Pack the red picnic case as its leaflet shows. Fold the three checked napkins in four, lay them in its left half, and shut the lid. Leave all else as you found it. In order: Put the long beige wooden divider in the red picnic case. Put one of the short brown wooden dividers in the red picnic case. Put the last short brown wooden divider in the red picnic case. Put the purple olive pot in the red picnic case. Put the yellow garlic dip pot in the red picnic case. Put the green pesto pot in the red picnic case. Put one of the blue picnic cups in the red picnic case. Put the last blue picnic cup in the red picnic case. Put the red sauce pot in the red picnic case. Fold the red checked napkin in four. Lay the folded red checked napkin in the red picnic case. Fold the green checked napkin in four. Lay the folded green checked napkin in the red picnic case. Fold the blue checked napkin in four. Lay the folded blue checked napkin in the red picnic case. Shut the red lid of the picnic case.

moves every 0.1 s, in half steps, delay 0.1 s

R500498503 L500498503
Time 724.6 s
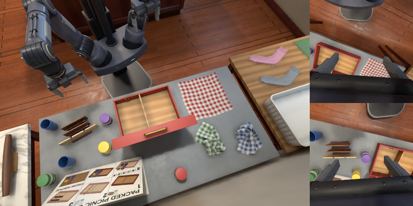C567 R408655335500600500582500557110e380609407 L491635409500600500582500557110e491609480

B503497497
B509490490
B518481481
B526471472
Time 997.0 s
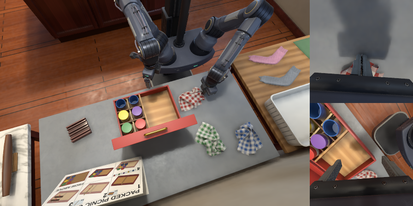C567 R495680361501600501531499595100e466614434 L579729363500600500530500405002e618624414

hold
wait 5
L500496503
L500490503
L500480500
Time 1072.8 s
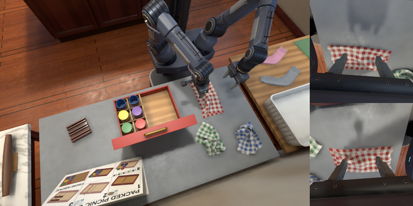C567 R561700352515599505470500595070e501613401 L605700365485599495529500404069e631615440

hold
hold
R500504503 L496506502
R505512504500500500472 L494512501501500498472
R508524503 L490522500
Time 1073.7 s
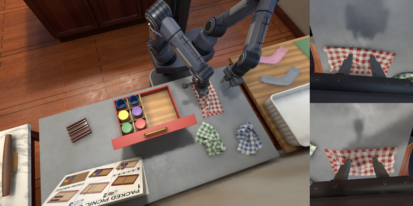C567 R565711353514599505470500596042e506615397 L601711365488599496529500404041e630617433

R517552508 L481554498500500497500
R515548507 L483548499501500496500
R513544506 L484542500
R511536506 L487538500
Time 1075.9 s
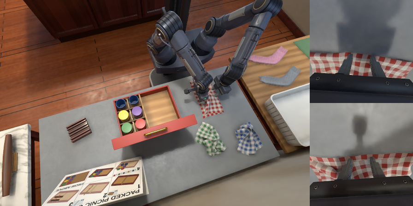C567 R570729355513599504470500595037e515620389 L596729364490599497529500404041e628623421

L499506502
hold
L499504502
R500504500500500500494 L499504502500500500494
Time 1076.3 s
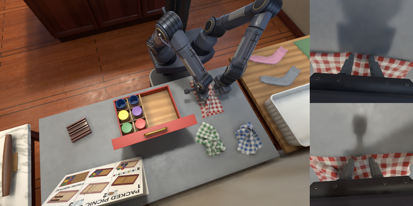C567 R570729355513599504470500595036e515620389 L596729364490599497529500404036e628623421

hold
R499502502500500500495 L500504503498500499495
hold
R499504502500500500495 L502504501500500500494
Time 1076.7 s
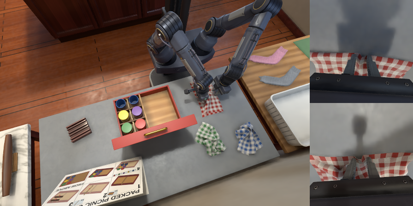C567 R570729355513599504470500596025e515620389 L596729364490599497529500404025e628623421

hold
R499504502500500500494 L502504501500500500495
hold
hold
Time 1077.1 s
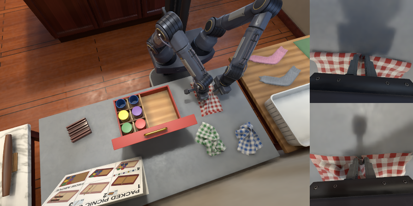C567 R570729355514599504470500595015e515620389 L596729364490599497529500404015e628623421

hold
R498504503500500500495 L500506503500500500495
hold
R498504503500500500496 L500504503500500500496
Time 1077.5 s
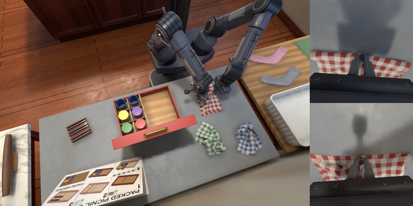C567 R570729355514599504470500595011e515620389 L596729364490599497530500404010e628623421

hold
R497504500500500500495
R497504500500500500495
hold
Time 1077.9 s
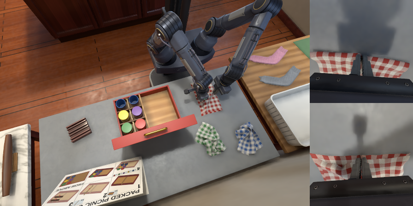C567 R570729355514599504470500595003e515620389 L596729364490599497529500404004e628623421

L500506503
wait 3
L500504503
hold
L500506503500500500495
hold
hold
L500504503
hold
hold
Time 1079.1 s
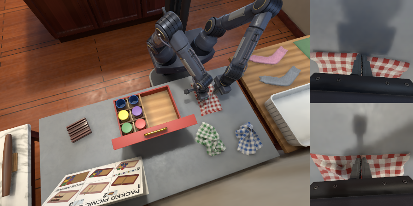C567 R570729355514599504470500595003e515620389 L596729363489599497529500404001e628623421

hold
L502506501
hold
hold
L502504504
hold
hold
L502506501
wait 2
L502504504
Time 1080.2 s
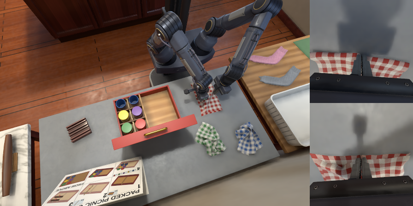C567 R570729355514599504470500595003e515620389 L596729364489599497529500404001e628623421

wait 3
L500506503
hold
hold
L503504502
hold
hold
L500506503
hold
hold
L502504504
hold
hold
L500506503
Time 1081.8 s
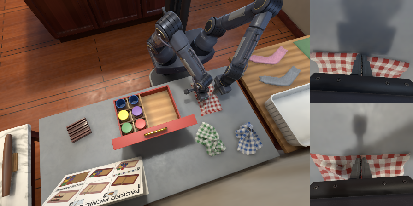C567 R570729355514599504470500595003e515620389 L596729364489599497529500404001e628623422

hold
hold
L502504504
hold
hold
L500506503
hold
hold
L502504504
hold
hold
L500506503
hold
hold
L500504503
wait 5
R496500502 L502502504
R496498502 L503498502
R496492502 L502492501500498497500
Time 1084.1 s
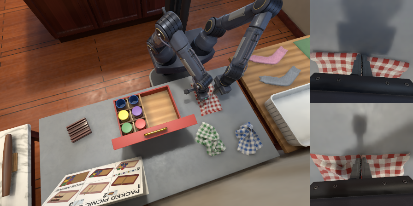C567 R570729355514599504470500595003e515620389 L596729364489599497529500404001e628623422

R498484503 L500484503
R498474503500500503500 L500474503
R498466503 L500466503
R497458500 L502458501
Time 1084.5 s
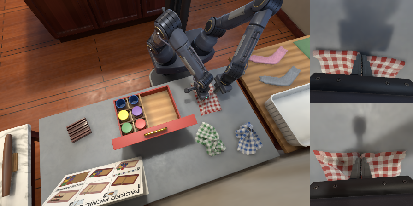C567 R570724355513599504470500595003e513618391 L596724364490599497530500405001e628621424

R497452500 L500452500
R496446502 L499446502
R497440500 L499440502
R496440502 L499440502
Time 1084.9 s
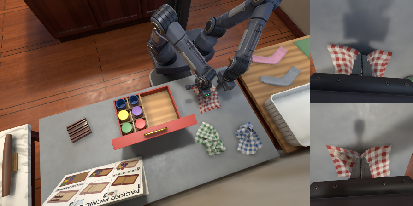C567 R569713355513599504470500596003e509615396 L596713363490599496530499405001e628618430

R497440500 L498440499
R496440499 L497438498
R492438497 L494436498
R488434496 L490436497
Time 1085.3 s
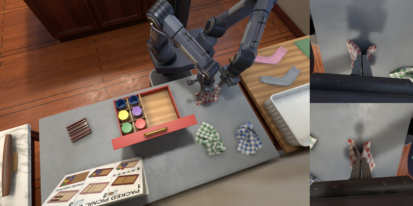C567 R568700354513599504470500596003e505613400 L595700363490599497530500405001e627616434

R487434494 L487434494
R485434493 L486436492
R486436492 L486436492
R487442494 L487442494
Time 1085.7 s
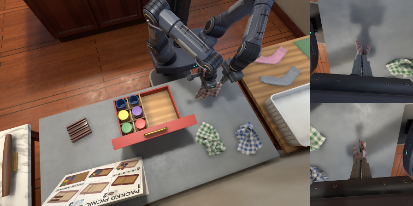C567 R566686352513599504470500596003e502612403 L592686361491599497530500405001e625615435

R488454496 L488454496
R492466497 L491466495
R494478498 L494478498
R497488500 L497490500
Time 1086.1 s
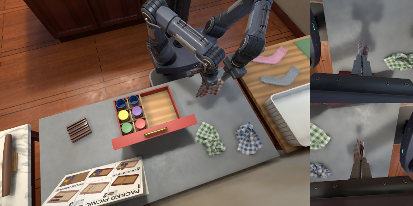C567 R564678351513599504470500596003e500611404 L590678360491600497530500405001e624614435

L499496502
hold
hold
hold
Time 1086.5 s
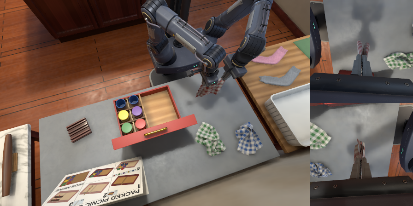C567 R564678351513599504470500595003e500611404 L590678360491600497530500405001e624614435

hold
hold
hold
hold
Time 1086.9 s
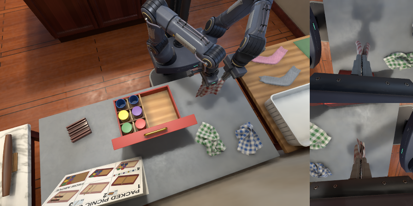C567 R564678351513599504470500595003e500611404 L590678360491600497530500405001e624614435

hold
hold
hold
hold
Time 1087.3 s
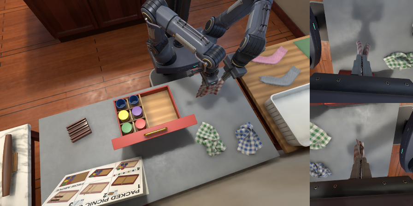C567 R564678351513599504470500595003e500611404 L590678360491600497530500405001e624614435

hold
hold
B500498500
B500489501
B500474502
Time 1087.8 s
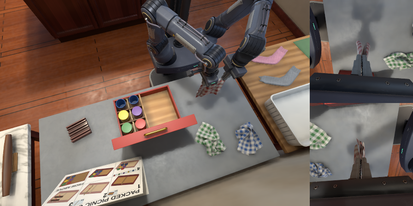C567 R564678351513599504470500595003e499611403 L590678359491599497530500405001e622614434

L494498501 B499461502
B499457501
B499464501
B500477501
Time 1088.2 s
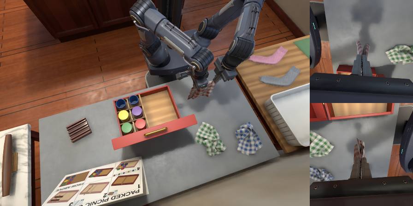C567 R548678347513599504470500595003e483611398 L574678355491600497530500405001e606614430

hold
hold
hold
hold
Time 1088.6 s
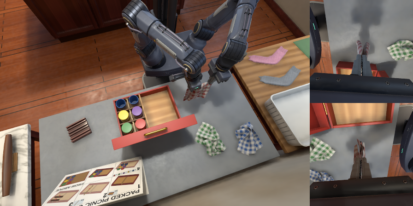C567 R546678346513599504470500595003e482611398 L572678354491599497531500405001e605614430

hold
hold
hold
hold
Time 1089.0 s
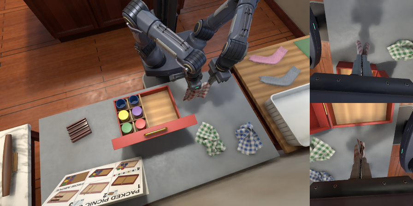C567 R545678346513599504470500595003e481611398 L572678354491600497531500405001e605614429

hold
hold
R490498497 L490498497
R479498491 L479498491
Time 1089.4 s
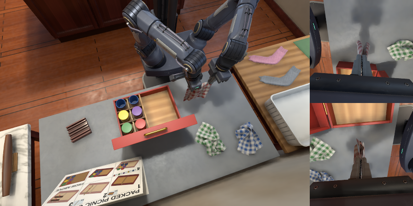C567 R545678346513599504470500595003e481611398 L571678354491599497531500405001e604615429

R462498483 L462498483
R449500475 L449498475
R434498468 L434498468
R423498462 L426498462
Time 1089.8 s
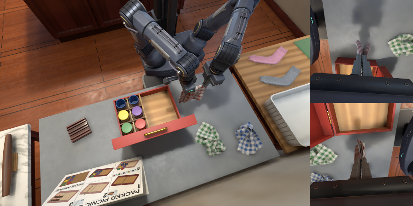C567 R534677340513599505470500595003e477612398 L560678348491600497531500405001e599617421

R421498461 L421498461
R420498460 L420498460499502502500
R420496460 L421498461
R420496460 L421498461
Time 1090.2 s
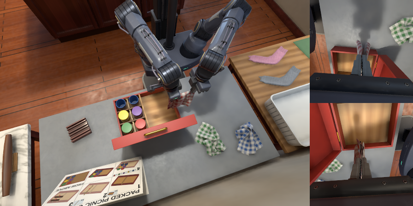C567 R517677331513599505470500595003e473612397 L543677339490599497530500405001e588622409

R423498462 L423498462
R426502462499502502500 L426500462
R436508465497502500500 L437508463
R454514469 L455516467497500500500
